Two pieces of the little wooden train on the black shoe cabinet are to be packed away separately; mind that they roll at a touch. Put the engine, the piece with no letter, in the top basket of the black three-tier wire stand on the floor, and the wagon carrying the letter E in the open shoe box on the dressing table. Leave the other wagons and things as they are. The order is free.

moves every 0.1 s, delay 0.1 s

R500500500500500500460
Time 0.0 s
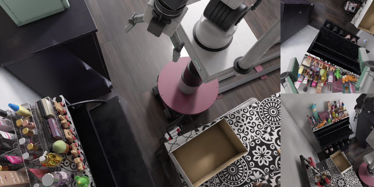C573 R505651333482598495585513450126e602616428

R497504495500495502460
R493511488501488504460
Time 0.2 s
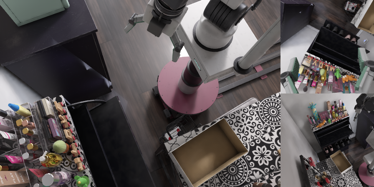C573 R505651333482598495585513450121e602616428

R486521478502477508460
R481530469504467512460
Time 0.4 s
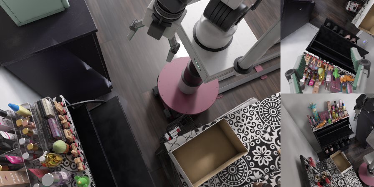C573 R504653331480598494589516456096e601616428

R478536462506460515460
R477539458507456517471
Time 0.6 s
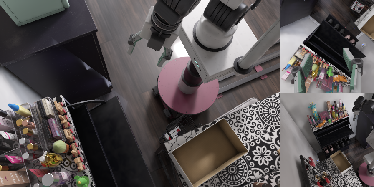C573 R501658326475596492594523474067e600616427

R478540457509455519500
R478541458511455520500
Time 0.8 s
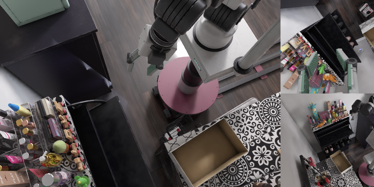C573 R497665319468594489595532499045e598615426

R479540458513455521500
R480541457514456522500
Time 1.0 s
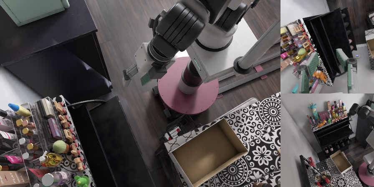C573 R494671312460591485587542525045e596615424

R480540457516457522500
R480540457518458523500
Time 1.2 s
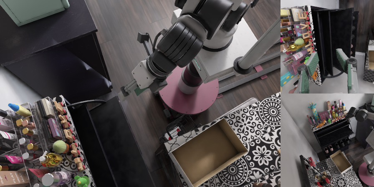C573 R490678305454587482572549549045e593614422

R478540457520460524500
R477541457521461524500
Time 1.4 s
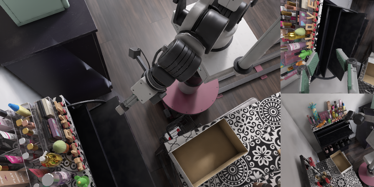C573 R487685298447582479551551569045e590614418

R476541457522462525500
R474542455524463525500
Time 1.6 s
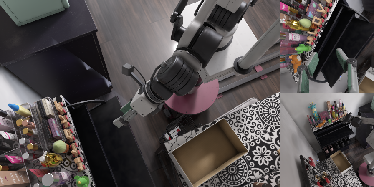C573 R483692291441577476528547584045e586613412

R470542454525465526500
R466542453525468526500
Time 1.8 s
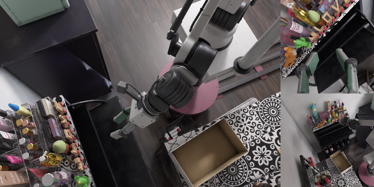C573 R479698283435571473503538593045e582613405

R463539456523472523500
R463534460520478520500
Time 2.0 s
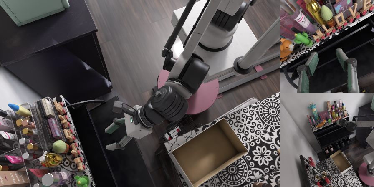C573 R473705276430565470481523595045e577615396

R466526468515484515500
R470519476511489510500
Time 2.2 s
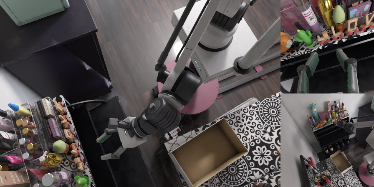C573 R467711269427560468467510594045e571617387

R479512485507494506500
R488507492503497503500
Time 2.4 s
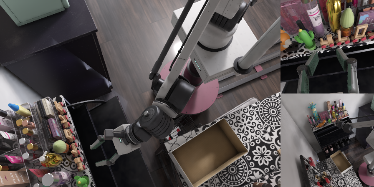C573 R462714265425558467461502592045e567619380

hold
hold
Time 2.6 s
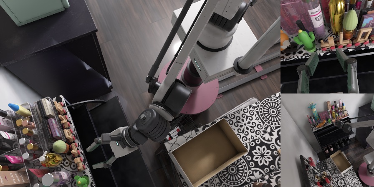C573 R461715264425557467460500592045e565620378

hold
R494500498
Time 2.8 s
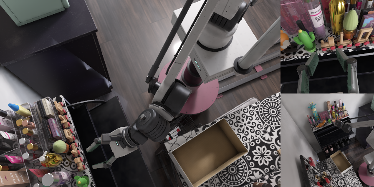C573 R461715264425557467460500592045e565620377

R488501497
R481503495
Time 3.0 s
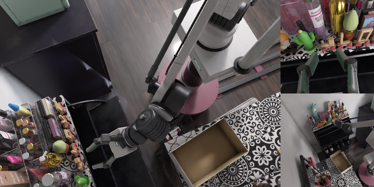C573 R460715263425557467460500592045e565620377

R477504493
R476505492
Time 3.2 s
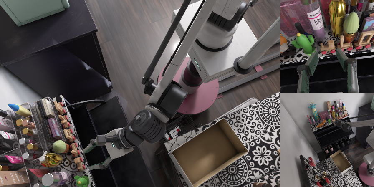C573 R456716263425557467460500592045e563621376

R478505492
R482505493
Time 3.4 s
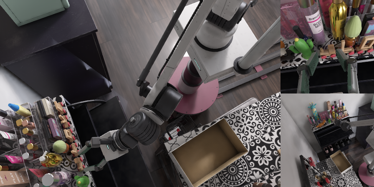C573 R453716261425557467460500592045e561622374

R487504494
R492502497
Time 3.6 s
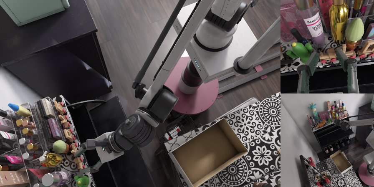C573 R450717260425557467460500592045e559623372

hold
hold
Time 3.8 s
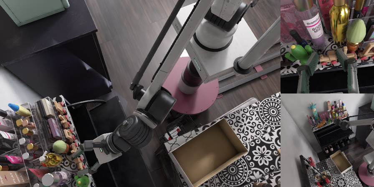C573 R448718259425557467460500592045e558624371

hold
R500500500500500500491
hold
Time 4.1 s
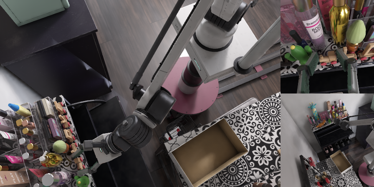C573 R448718259425557467460500592045e558624371

hold
hold
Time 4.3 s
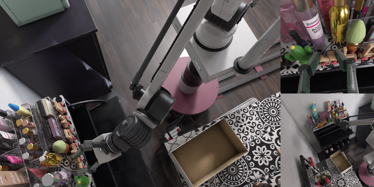C573 R448718259425557467460500592038e558624371

R500498500
R500495500
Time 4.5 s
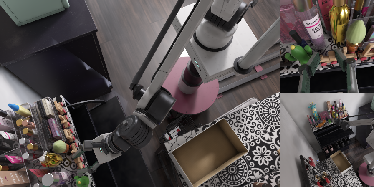C573 R448718259425557467460500592038e558624371

R500491500
R500489500
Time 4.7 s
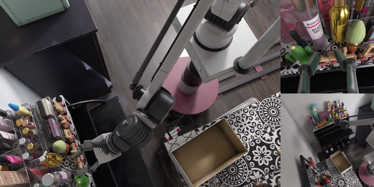C573 R448717259425557467460500592038e558624371

R500489500
hold
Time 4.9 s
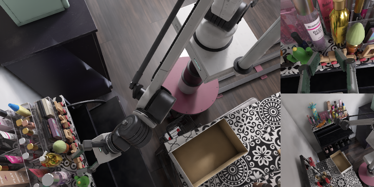C573 R448715259425557467460500592038e558624372

hold
hold
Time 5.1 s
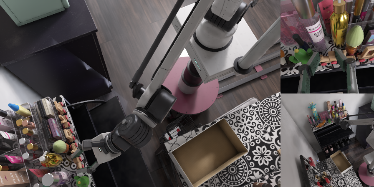C573 R448714259425557467460500592038e559623372

hold
R512498505500496500500
R526496510500491500500
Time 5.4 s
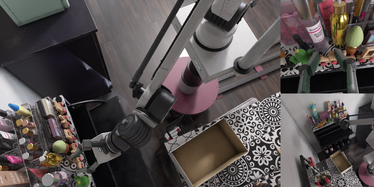C573 R448714259425557467460500592038e559623372

R544493518500481500500
R557492524501473499500
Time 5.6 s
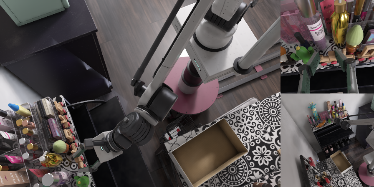C573 R451713260426557464457500590038e561622375

R561493527501467499500
R561494528501464499500
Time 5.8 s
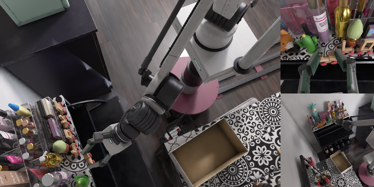C573 R460712264432558455445500584038e566619382

R557497526501463499500
R553499524500463499500
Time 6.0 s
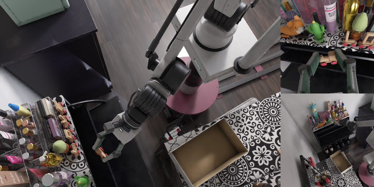C573 R470711269442559444430500571038e571616392

R552501523500462499500
R552503523500461499500
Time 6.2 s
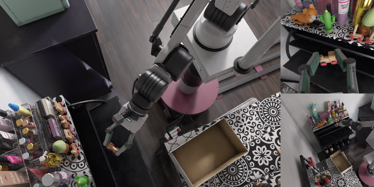C573 R479711273455560434417499556038e576614399

R553505524501459499500
R553508524500458500500
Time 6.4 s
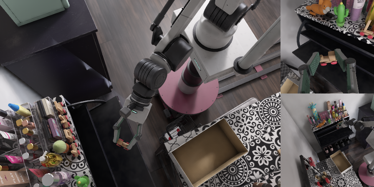C573 R487712277470560426407500537038e579614403

R553511525500457500500
R552515525500457500500
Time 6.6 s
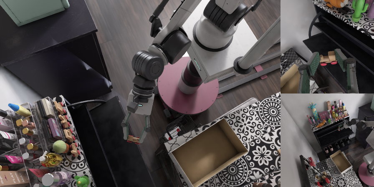C573 R495713281488561422401500515038e580614405

R551518526501457500500
R550521526502457500500
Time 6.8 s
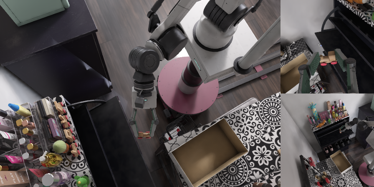C573 R504715285506561421400499492038e579614405

R549524527502457500500
R549527528502457500500
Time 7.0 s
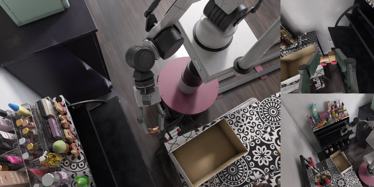C573 R512719290524561425405499469038e577614403

R549530528502456500500
R549532529502456500500
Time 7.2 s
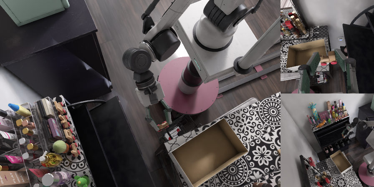C573 R520723294540562433415498448038e573614400

R549535529502457500500
R548536529502458500500
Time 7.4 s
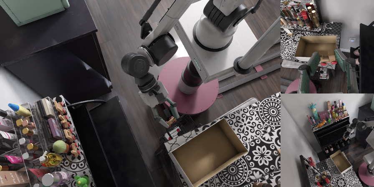C573 R528728299555563445430499429038e568615396

R543534527502462501500
R536529523502468501500
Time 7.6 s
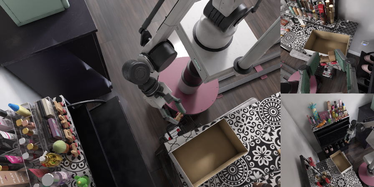C573 R536734303566563459448499415038e564617391

R526521517501477500500
R515512510501486500500
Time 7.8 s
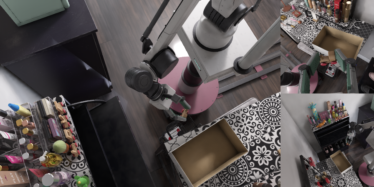C573 R542739307572564473465499406038e562618387

hold
hold
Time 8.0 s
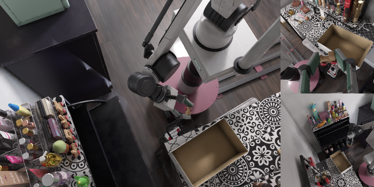C573 R546741310574564480475499403038e560619385

hold
hold
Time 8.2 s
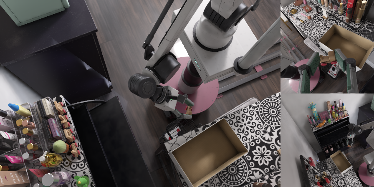C573 R546742310574564482477499403038e560619384

R500501500
R500503500e500503500
R500507500e500507500
